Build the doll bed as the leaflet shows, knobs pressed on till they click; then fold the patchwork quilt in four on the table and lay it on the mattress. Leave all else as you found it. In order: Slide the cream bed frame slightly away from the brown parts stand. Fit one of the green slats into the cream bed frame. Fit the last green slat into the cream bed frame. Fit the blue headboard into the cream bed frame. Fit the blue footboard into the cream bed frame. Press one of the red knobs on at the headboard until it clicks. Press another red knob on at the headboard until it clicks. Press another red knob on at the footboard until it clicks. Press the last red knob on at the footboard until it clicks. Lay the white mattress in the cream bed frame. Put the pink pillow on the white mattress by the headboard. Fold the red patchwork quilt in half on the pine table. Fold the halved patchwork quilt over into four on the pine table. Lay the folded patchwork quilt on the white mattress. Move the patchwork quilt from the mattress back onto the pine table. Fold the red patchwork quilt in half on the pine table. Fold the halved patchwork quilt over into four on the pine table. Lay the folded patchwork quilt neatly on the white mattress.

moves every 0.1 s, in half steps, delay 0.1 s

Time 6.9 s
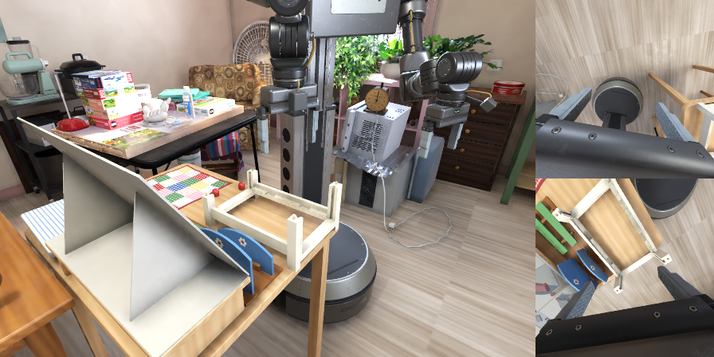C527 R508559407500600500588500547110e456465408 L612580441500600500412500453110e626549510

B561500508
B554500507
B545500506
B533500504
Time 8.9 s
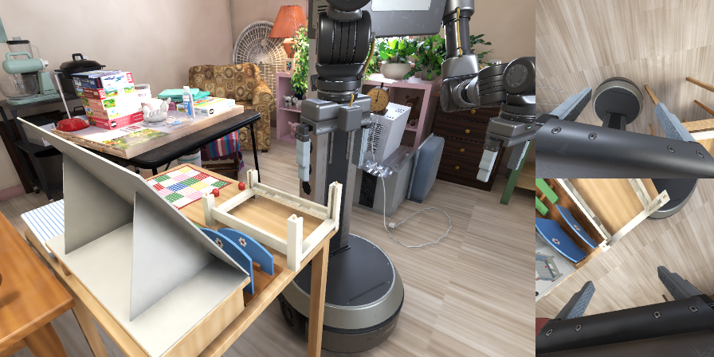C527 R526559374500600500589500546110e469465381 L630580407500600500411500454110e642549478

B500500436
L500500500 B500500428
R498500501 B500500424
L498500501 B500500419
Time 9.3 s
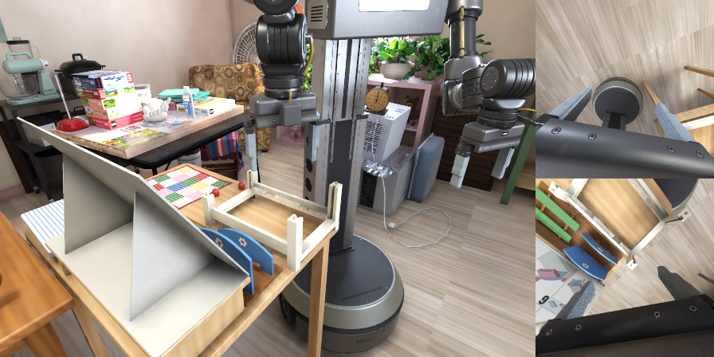C527 R501559385500600500596500528110e448465401 L610580397500600500404500472110e636549465

B500500417
B499500417
B499500417
B500500419
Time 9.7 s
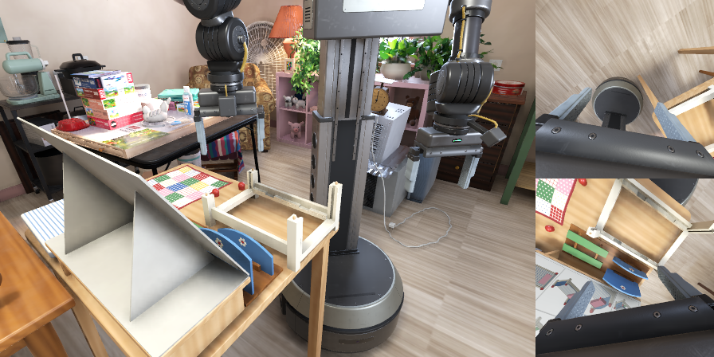C527 R475560405500600500600500505110e428465433 L583580391500600500400500495110e625549452

B500500426
B500500430
L502500499 B500500438
R502498499 B500500446
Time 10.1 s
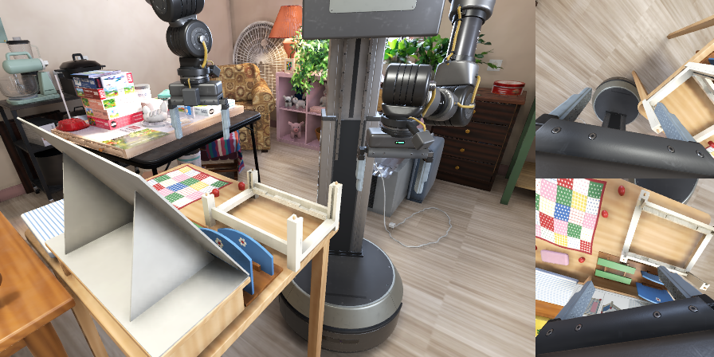C527 R455560429500600500599500483110e415465466 L558580392500600500401500517110e612549441

B500500455
B500500466
L503500498 B500500478
R502500496 L503500498 B500500490
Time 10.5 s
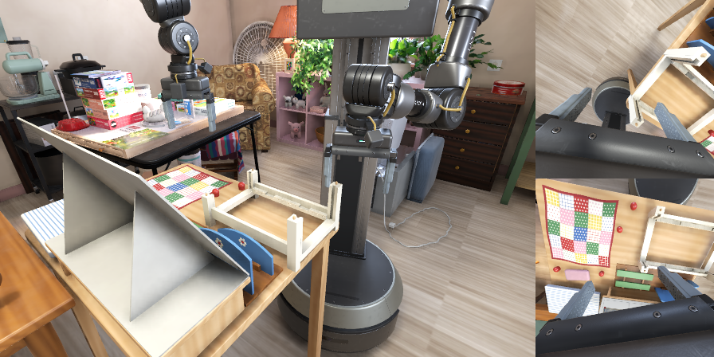C527 R446559445500600500595500470110e411465487 L543580394500600500405500530110e603549436

hold
hold
L502500499
hold
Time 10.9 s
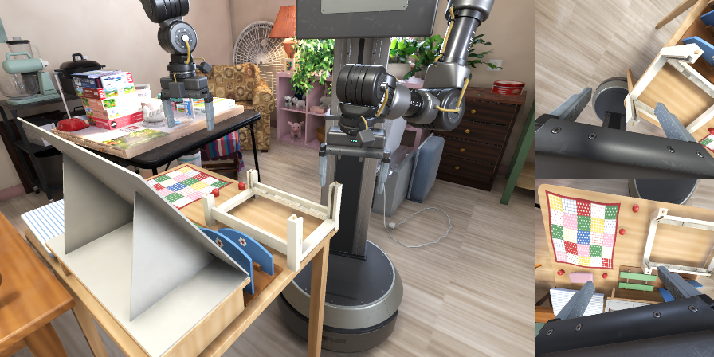C527 R445559447500600500595500468110e411465490 L541580395500600500405500532110e602549436

hold
hold
hold
R500502500 L500504500
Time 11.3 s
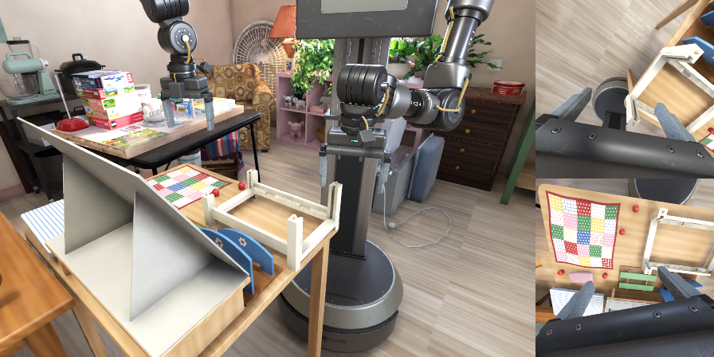C527 R445559447500600500595500468110e411465489 L542580395500600500405500532110e602549436

R500514500e500516500 L500514500e500516500
R500532500e500532500 L500530500e500534500
R500544500e500546500 L500544500e502546499
R500544500e500546500 L500544500e502546499
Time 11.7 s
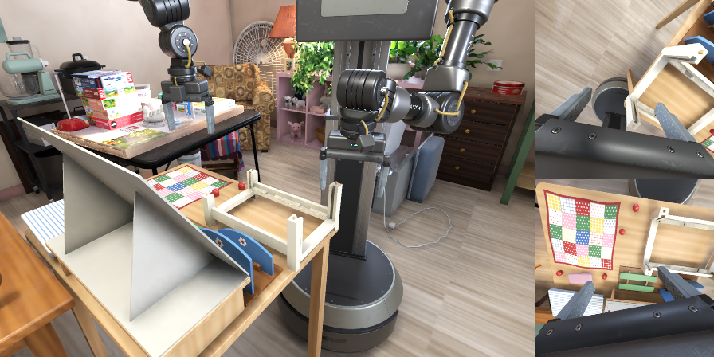C527 R445562447500600500595500468110e411469489 L542582395500600500405500532110e602552436

R500536500e500536500 L502536499e502536499
Re500518500 Le500520500
L500504500
hold
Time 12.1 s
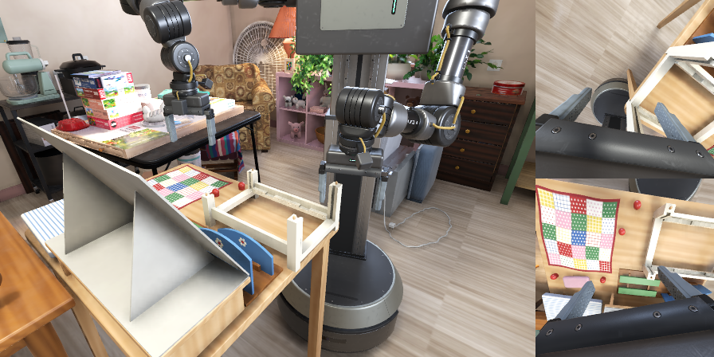C527 R445570446500600500595500468110e411476489 L542591394500600500405500532110e602559436

hold
hold
hold
L500498496497500499500
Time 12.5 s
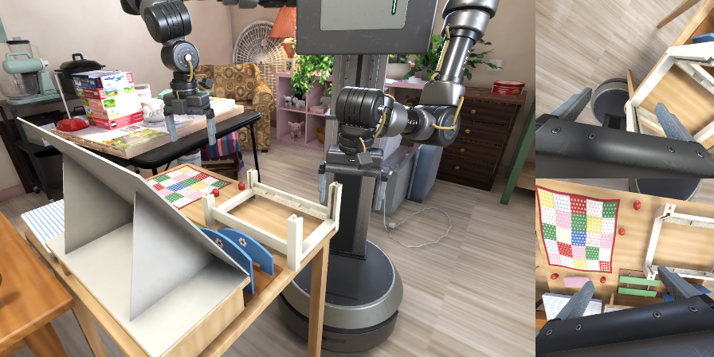C527 R445570446500600500595500468110e411476489 L542591395500600500405500532110e602559436

L494492482489504502500
L484480461477508504500
L474468439465512507500
L462452423454518508500
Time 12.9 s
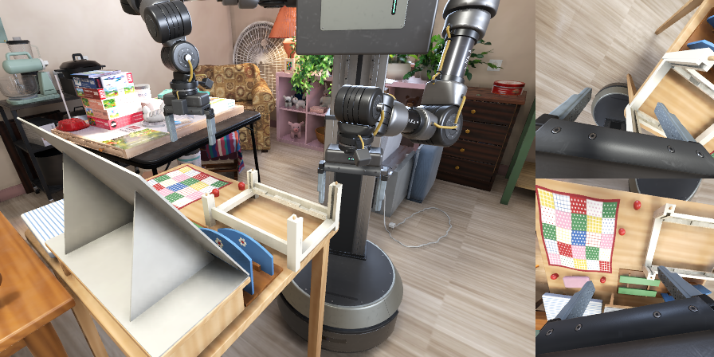C527 R445570447500600500595500468110e411476489 L540589391499600492406502534110e603559434

L448436412445524514500
L434420411438532518500
L421406424434540522500
L411398443434548525500
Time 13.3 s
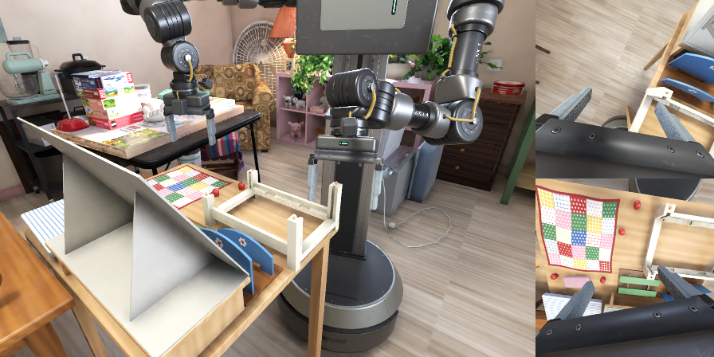C527 R445570446500600500595500468110e411476489 L530576374487590458412510547110e606553421

L406400470438558525500e540444414
L408412501443568522500e547430405
L424438533456576516500e551420405
L453472558470580508500e555412412
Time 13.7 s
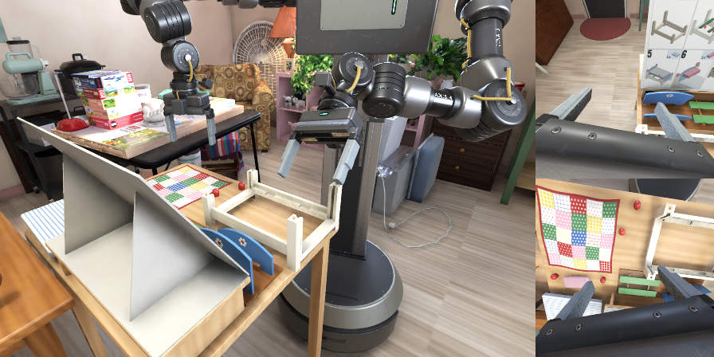C527 R445570447500600500595500468110e411476489 L511556366453560435433524570110e613541403

L492506570484580496500e562398415
L539538563499572482500e566386422
L585556543511558471500e568376430
L626562517519540461500e571374442
